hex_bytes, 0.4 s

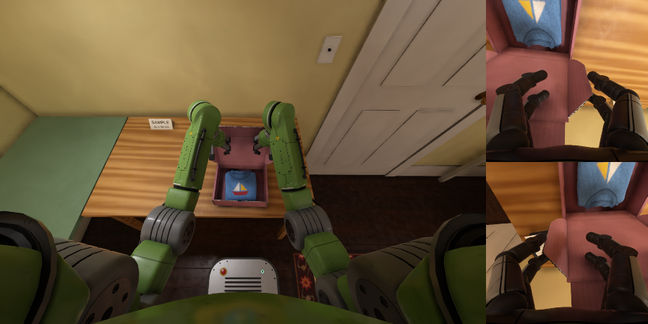R 104 609 455, 1 96 26, -100 0 6, 60, tips 19 -39 147, 18 37 147, -18 38 146, -18 -38 147. L -112 609 454, -1 97 26, -100 0 -5, 61, tips 18 39 147, 18 -38 147, -18 -38 147, -18 38 147. Base. Head 0 57. Camera 838, 0 84 54, 100 0 0

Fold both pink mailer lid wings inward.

7F382F7FE8378068CA85E8008008008008008008008008008008008007F37C88017CA80873785F800800800800800800800800800800800800800800800800800
